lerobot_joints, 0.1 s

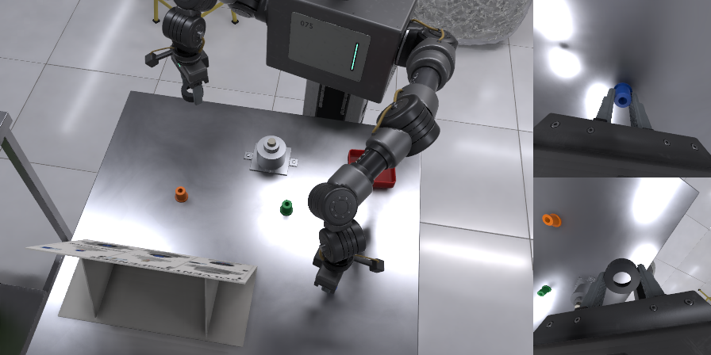R joints 149 34 -124 123 -67 41 -151, 413 -255 168, 0 0 -100, -59 -81 0, 53. L joints 112 4 -140 47 -67 48 -140, 688 231 34, 0 0 -100, 100 -4 0, 25. Torso joints 629. Camera 1204 272 1218, -51 -20 -84, -41 91 2
{"right_j1.pos": 148.6, "right_j2.pos": 34.0, "right_j3.pos": -123.9, "right_j4.pos": 123.4, "right_j5.pos": -66.9, "right_j6.pos": 40.6, "right_j7.pos": -150.8, "right_grip.pos": 48, "left_j1.pos": 111.6, "left_j2.pos": 4.4, "left_j3.pos": -140.3, "left_j4.pos": 47.0, "left_j5.pos": -67.0, "left_j6.pos": 48.0, "left_j7.pos": -139.6, "left_grip.pos": 23, "t1.pos": 628.9}

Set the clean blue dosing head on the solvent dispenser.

{"right_j1.pos": 148.7, "right_j2.pos": 34.1, "right_j3.pos": -123.8, "right_j4.pos": 123.5, "right_j5.pos": -66.9, "right_j6.pos": 40.6, "right_j7.pos": -150.7, "right_grip.pos": 38, "left_j1.pos": 116.1, "left_j2.pos": 3.8, "left_j3.pos": -140.0, "left_j4.pos": 49.5, "left_j5.pos": -69.6, "left_j6.pos": 50.0, "left_j7.pos": -139.4, "left_grip.pos": 13, "t1.pos": 628.9}
